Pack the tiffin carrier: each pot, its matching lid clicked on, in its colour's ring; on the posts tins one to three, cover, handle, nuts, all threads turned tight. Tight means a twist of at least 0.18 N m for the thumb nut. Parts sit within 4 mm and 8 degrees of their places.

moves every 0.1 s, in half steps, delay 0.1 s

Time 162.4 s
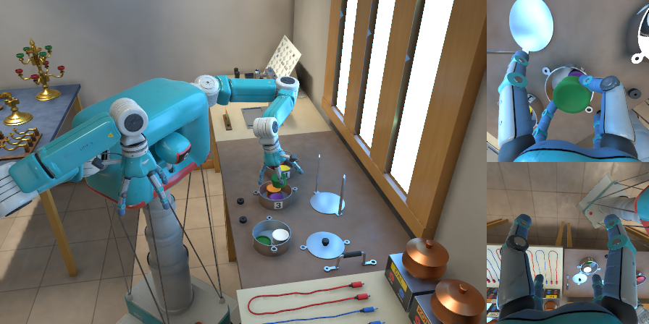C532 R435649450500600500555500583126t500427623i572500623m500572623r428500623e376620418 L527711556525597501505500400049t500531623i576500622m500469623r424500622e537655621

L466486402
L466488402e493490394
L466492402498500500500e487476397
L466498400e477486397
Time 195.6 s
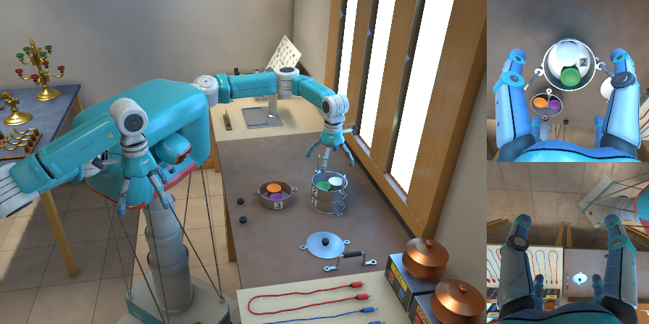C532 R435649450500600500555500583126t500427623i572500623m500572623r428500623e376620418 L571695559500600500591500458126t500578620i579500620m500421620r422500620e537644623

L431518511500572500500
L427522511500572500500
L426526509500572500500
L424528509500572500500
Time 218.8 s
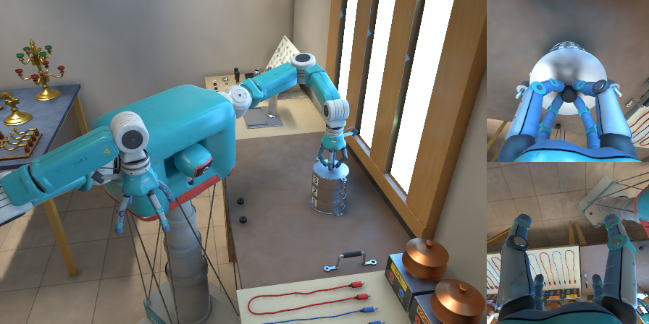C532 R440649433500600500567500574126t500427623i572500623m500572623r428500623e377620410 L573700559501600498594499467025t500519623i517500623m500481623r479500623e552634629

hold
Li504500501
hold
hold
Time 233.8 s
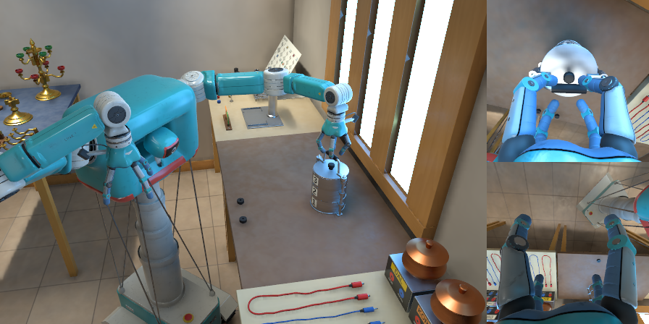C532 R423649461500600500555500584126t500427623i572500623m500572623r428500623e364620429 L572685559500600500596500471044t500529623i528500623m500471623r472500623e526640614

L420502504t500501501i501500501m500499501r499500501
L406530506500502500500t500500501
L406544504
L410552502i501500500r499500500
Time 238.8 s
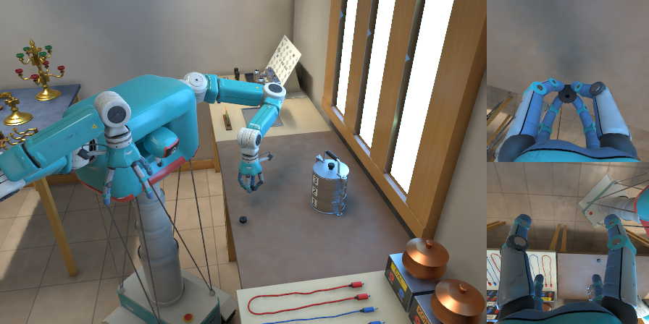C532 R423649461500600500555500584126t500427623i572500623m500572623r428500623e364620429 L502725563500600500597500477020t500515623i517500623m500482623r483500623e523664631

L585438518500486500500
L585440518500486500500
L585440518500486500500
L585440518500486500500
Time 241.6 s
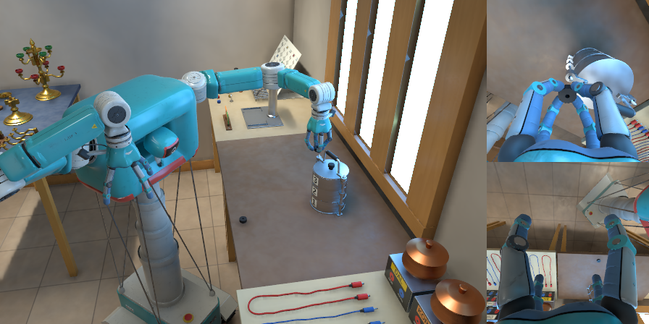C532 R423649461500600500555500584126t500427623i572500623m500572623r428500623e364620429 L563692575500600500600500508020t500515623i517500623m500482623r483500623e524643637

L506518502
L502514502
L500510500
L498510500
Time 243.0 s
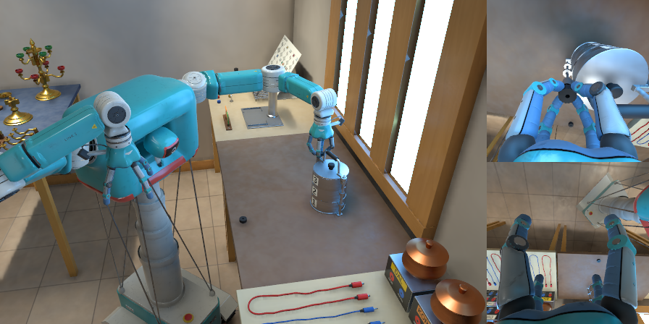C532 R423649461500600500555500584126t500427623i572500623m500572623r428500623e364620429 L565698575501600500592499461020t500516623i517500623m500482623r483500623e524646636

L498498502500534500500t500501500i501500500m500499500r499500500
L498498502500514500500t500502500i502500500m500498500r498500500
L500498502500504500500t500503500i503500500m500497500r497500500
Lt500504500i504500500m500496500r496500500
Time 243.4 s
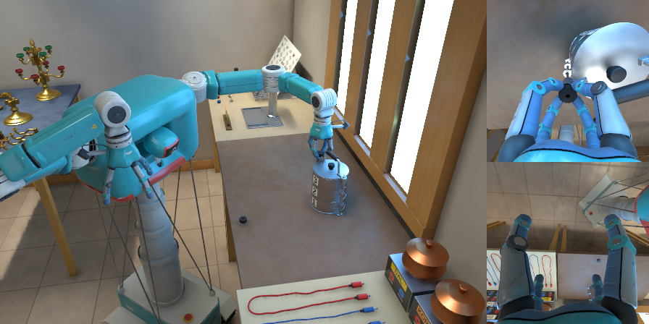C532 R423649461500600500555500584126t500427623i572500623m500572623r428500623e364620429 L565698575500600500575500434024t500518624i519500623m500481624r481500623e524646636

L498496502500496500500t500506500i505500500m500495500r494500500
L498488502500478500500m500497500r496500500
L498478500500458500500t500494500i495500500m500506500r505500500
L498474500500448500500t500487500i488500500m500513500r512500500
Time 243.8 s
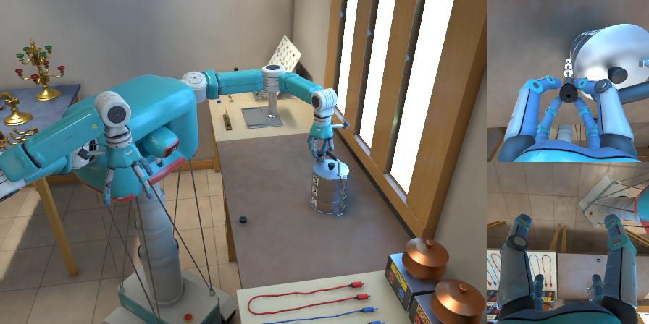C532 R423649461500600500555500584126t500427623i572500623m500572623r428500623e364620429 L565697576500600500580500439034t500523624i523500623m500476624r476500623e524646636

L498476502500450500500i488500500r513500500
L498484502500470500500t500496498i495500498m500507497r506500498
Lt500492496i489500495m500512494r511500495
Lt500497499i497500499m500504499r504500499
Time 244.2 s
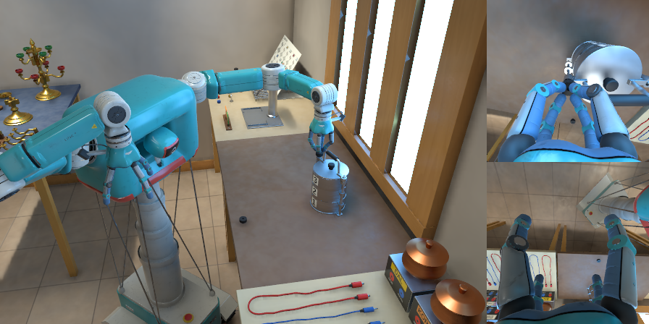C532 R423649461500600500555500584126t500427623i572500623m500572623r428500623e364620429 L565693576500600500595500468011t500512623i513500623m500488623r487500623e524644636

Lt500494498i492500497m500507497r508500497
Lt500492496i489500494m500511494r511500494
Lt500491495i487500492m500513492r513500492
Lt500503502i503500502m500496502r497500502
Lm500496503
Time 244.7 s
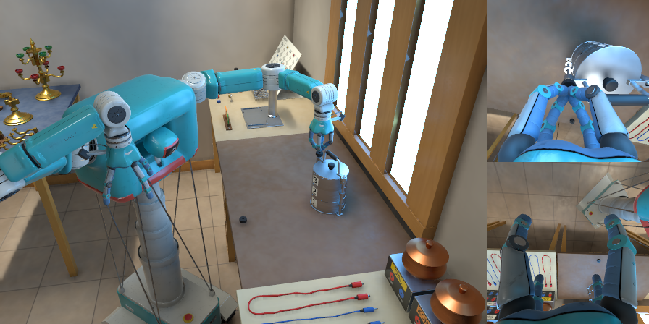C532 R423649461500600500555500584126t500427623i572500623m500572623r428500623e364620429 L565693576500600500595500468000t500506621i507500620m500494620r493500621e524644636

L500498502500492500500
L500498502498454500500i501500501
L498500502498416500500e500494504
L498500500500398500500
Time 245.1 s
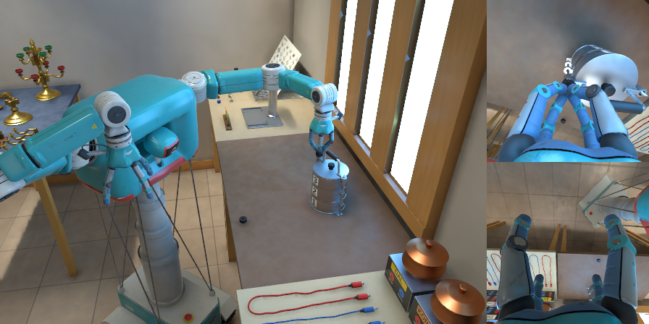C532 R423649461500600500555500584126t500427623i572500623m500572623r428500623e364620429 L565693576500600500598500482007t500510623i510500623m500490623r490500623e524644636

L498496500500396500500
L500496502500394500500
L500498502500394500500
L498498502500394500500
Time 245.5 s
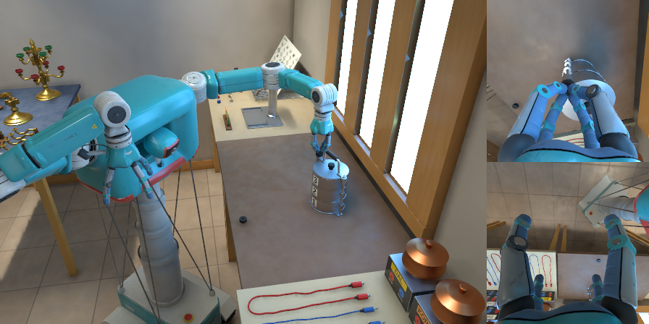C532 R423649461500600500555500584126t500427623i572500623m500572623r428500623e364620429 L565693576500600500582500557007t500510623i511500623m500490623r490500623e524643636

L498498500500394500500
L498496502500394500500
L500498502500404500500
L500508500500444500500
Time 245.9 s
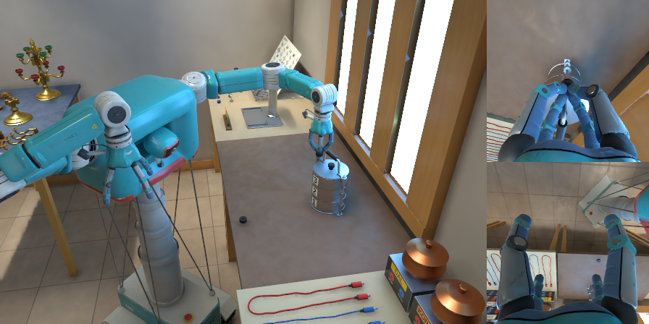C532 R423649461500600500555500584126t500427623i572500623m500572623r428500623e364620429 L565693576500600500508500600007t500510623i511500623m500490623r490500623e524643636

L498518500500494500500
L498512500500552500500
L498512502500596500500
L500512502500616500500t500501500
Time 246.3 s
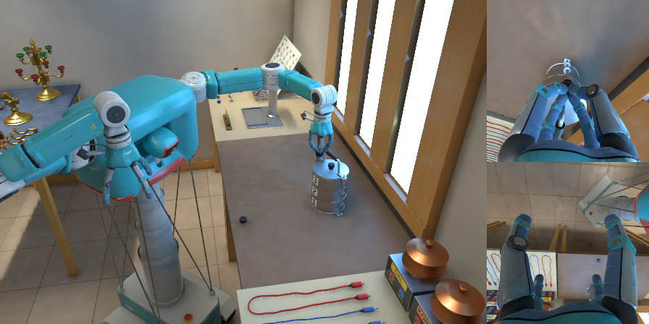C532 R423649461500600500555500584126t500427623i572500623m500572623r428500623e364620429 L565694576501600500518500598006t500510623i510500623m500491623r490500623e524644636

L498512502502620502500m500499500
L498512502502618502500m500498501
L498512502502618500500t500501501i501500501m500498501
L498510502502620500500r500500501
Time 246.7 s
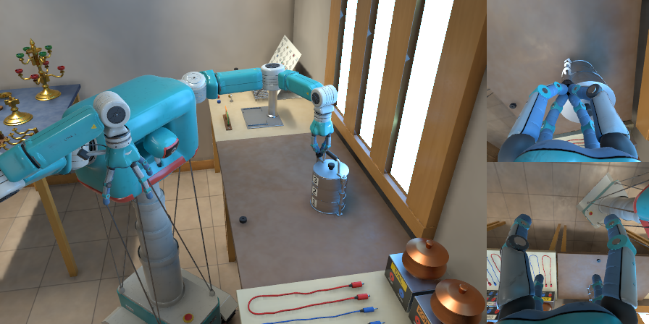C532 R423649461500600500555500584126t500427623i572500623m500572623r428500623e364620429 L565695575500600500581500559006t500510623i509500622m500491622r490500623e524644636

L498510502502620500500m500497501
L498512502502620502500i502500501
L498512504502620502500
L498512504502620502500i502500501r499500501
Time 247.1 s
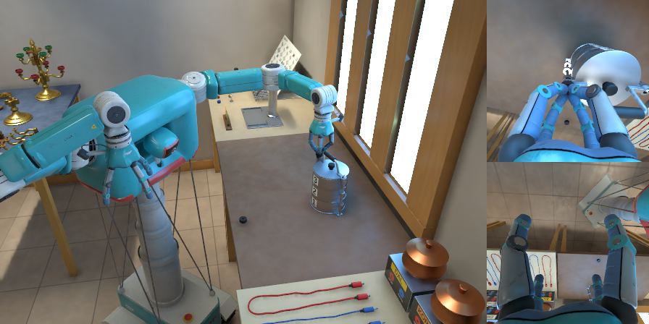C532 R423649461500600500555500584126t500427623i572500623m500572623r428500623e364620429 L565695575501600500594499465006t500510623i509500623m500490623r490500623e524645636

L498512504502618500500t500502501m500498501
L498512504502620500500i503500502
L498512506502620500500m500498502
L498512506502618502500
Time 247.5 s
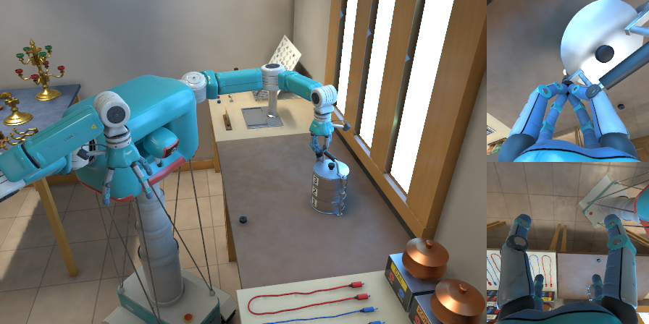C532 R423649461500600500555500584126t500427623i572500623m500572623r428500623e364620429 L565695575501600499533499406007t500510623i509500623m500490623r490500623e524645636

L500512506502618502500
L500512504502620500500r498500501
L500512504502620500500
L500512504502618500500i504500501m500496501
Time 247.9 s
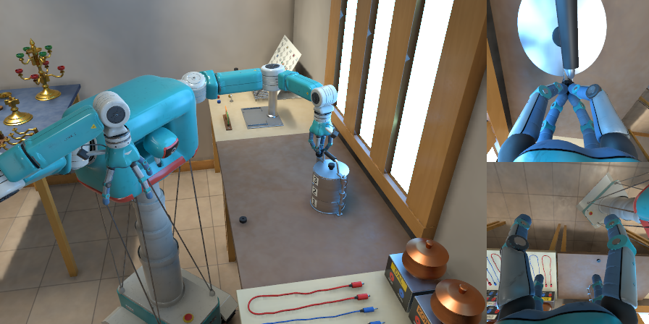C532 R423649461500600500555500584126t500427623i572500623m500572623r428500623e364620429 L565695575500600499458499409006t500510623i509500623m500491623r491500623e524645636

L500512504502620500500
L500512504502618500500r497500501
L500512504502620500500m500497502
L500512504502618500500
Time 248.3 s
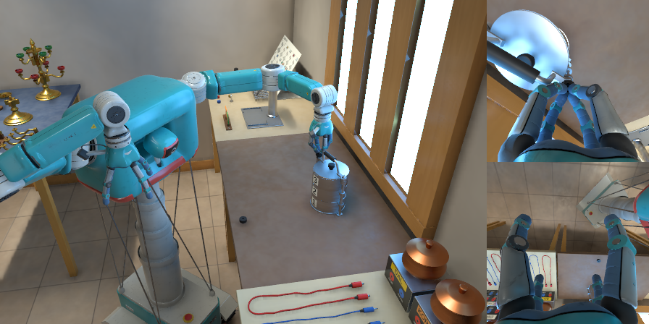C532 R423649461500600500555500584126t500427623i572500623m500572623r428500623e364620429 L565695575500600499401500484008t500510623i510500623m500489623r490500623e524645636

L500510504502612500500
L500510504502572500500t500502501
hold
L500512504502506502500
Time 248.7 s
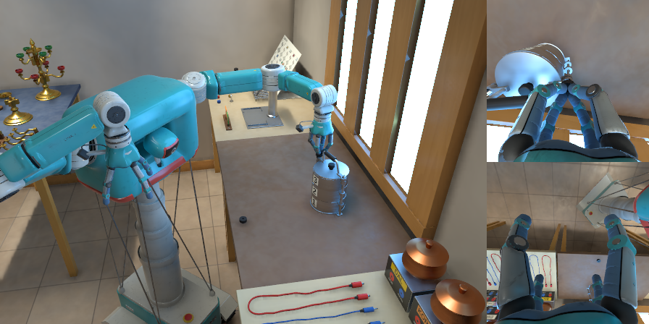C532 R423649461500600500555500584126t500427623i572500623m500572623r428500623e364620429 L565695575501600499411501545007t500510623i511500623m500490623r490500623e524645636

Lm500497501
Li502500501
L498510504
L498500504502496500500
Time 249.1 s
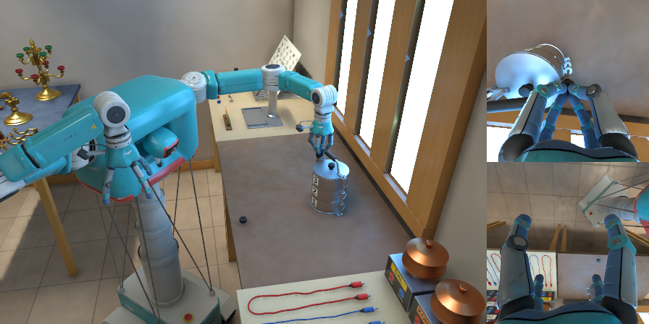C532 R423649461500600500555500584126t500427623i572500623m500572623r428500623e364620429 L565695575500600499411500546007t500510623i511500623m500490623r490500623e524645636

L498492504502484500500i501500501
L500490502500446500500m500498501e500488500
L498492500498406500500t500499500i499500500m500501500r501500500
L498496500500388500500i498500499m500502499
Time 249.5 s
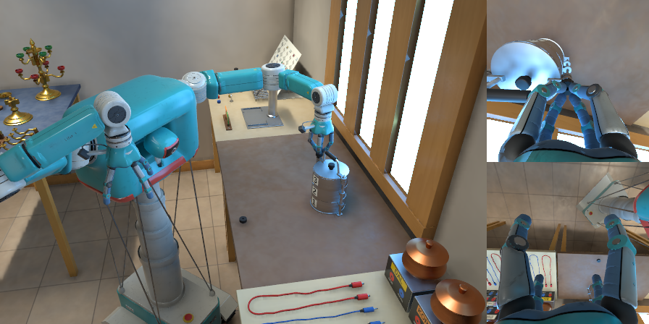C532 R423649461500600500555500584126t500427623i572500623m500572623r428500623e364620429 L565694576500600500404500528011t500512624i512500624m500487624r488500624e524644636

L498498502500384500500t500499499
L500496500500382500500
L500496500498384500500
L498496500498384500500m500501500
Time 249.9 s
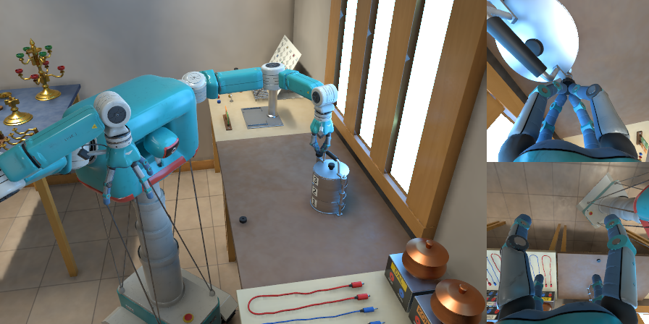C532 R423649461500600500555500584126t500427623i572500623m500572623r428500623e364620429 L565694576500600500422500437008t500511623i511500623m500489623r489500624e524644636

L498498502500382500500
L498498502500384500500
L498498502500384500500
L500498502500384500500
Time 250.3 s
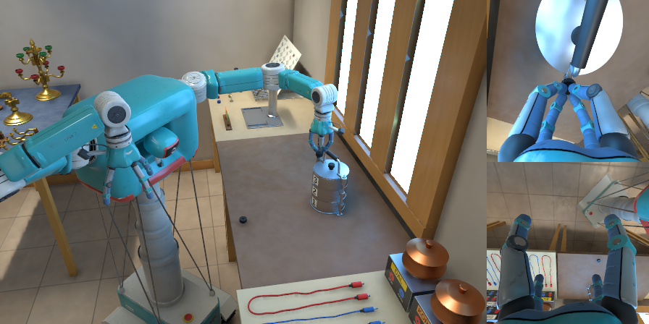C532 R423649461500600500555500584126t500427623i572500623m500572623r428500623e364620429 L565694576500600500488500401008t500511623i511500623m500490623r489500624e524644636

L500498502500384500500
L498496500500384500500
L498496500500382500500
L498496500500384500500
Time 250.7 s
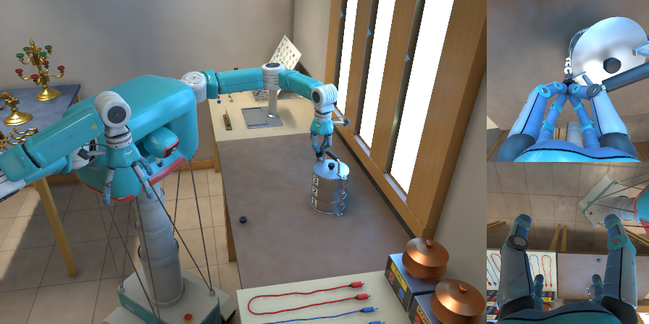C532 R423649461500600500555500584126t500427623i572500623m500572623r428500623e364620429 L565694576500600500576500435008t500511623i511500623m500490623r489500624e524644636

L498498500500384500500
L498498500500384498500
L498498502500384498500
L500498502500384500500
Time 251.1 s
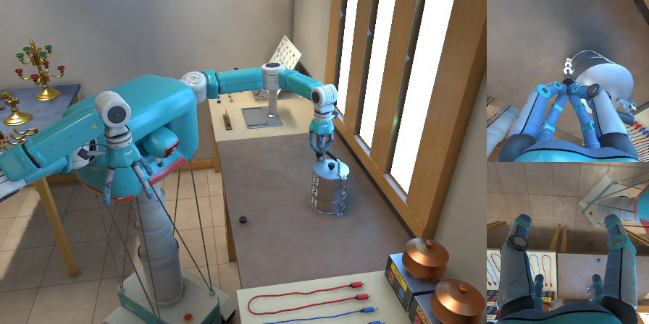C532 R423649461500600500555500584126t500427623i572500623m500572623r428500623e364620429 L565694575500600500600500506008t500511623i511500623m500490623r489500624e524644636

L500498502498384500500
L498496500498384500500e500492502
L498496500500382500500
L500496500500384500500
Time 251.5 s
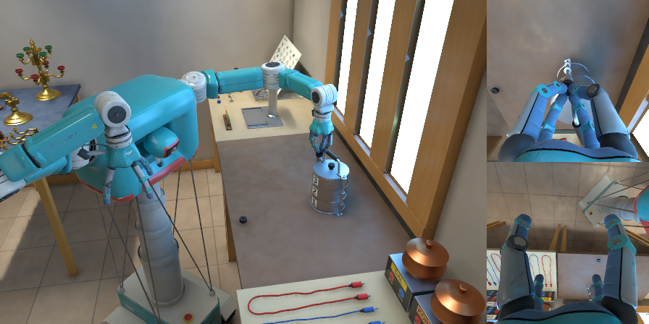C532 R423649461500600500555500584126t500427623i572500623m500572623r428500623e364620429 L565693576500600500550500586008t500511623i511500623m500490623r489500624e524643636

L498502502500394500500
L498508502500436500500
L498516502500492500500
L500512500500552500500
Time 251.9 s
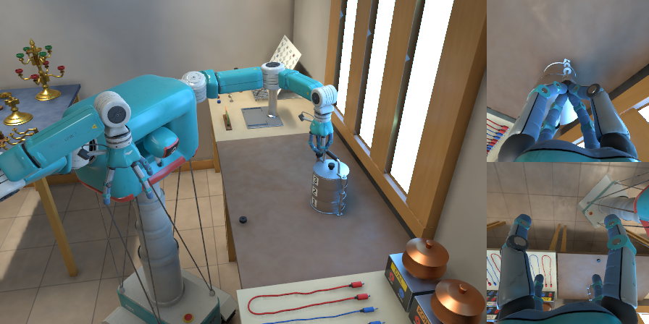C532 R423649461500600500555500584126t500427623i572500623m500572623r428500623e364620429 L565695576500600501493499600007t500511623i511500623m500490623r490500623e524643636

L498510500500596502500
L498510502502614502500
L498510502502618500500
L498510502502618500500m500499500r499500500
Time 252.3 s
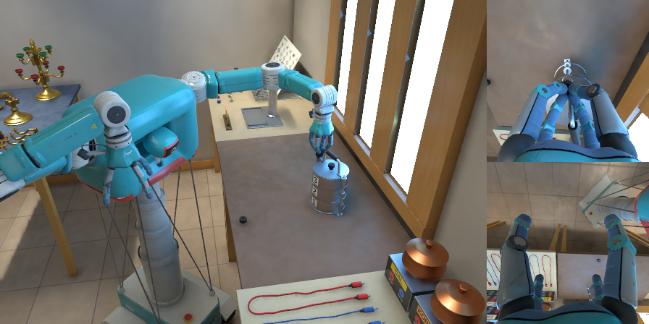C532 R423649461500600500555500584126t500427623i572500623m500572623r428500623e364620429 L565695575500600500549500587007t500511623i510500623m500491623r490500623e524644636

L498510502502620502500
L498510502502620502500i500500501m500498501
L498510502500620500500
L498510502500620500500t500499500r499500501
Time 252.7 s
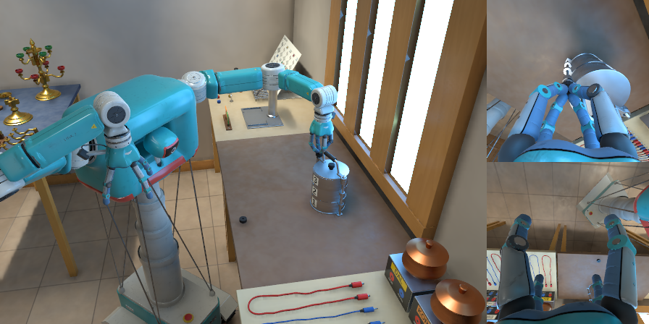C532 R423649461500600500555500584126t500427623i572500623m500572623r428500623e364620429 L565695575500600500600500508007t500511623i509500622m500491622r490500622e524644636

L498510502502620500500i502500501
L498510502502618500500t500498500i503500502m500497502r499500501
L498510502502620500500
L498510504502620500500r498500502
